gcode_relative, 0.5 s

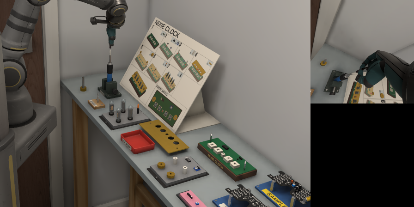R 467 -185 995, 0 0 -100, 94 34 0, 0, tips 14 30 90, 16 45 91, 5 37 57. Camera -1170 -741 1659, 87 20 -46, 25 -97 6

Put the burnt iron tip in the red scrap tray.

G91 G1 X0.2 Y0.9 Z5.3 A0.0 B0.0 C0.0 S0.3
